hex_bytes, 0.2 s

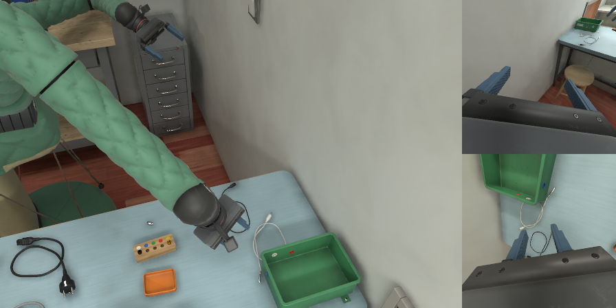R 19 805 529, 43 88 22, -62 46 -64, 47. L -220 741 1298, 80 37 -48, -58 25 -77, 110. Camera 936, 0 71 71, 100 -1 0

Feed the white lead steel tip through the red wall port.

8D286583F7208B4AEAA527FD7FD802800800800000
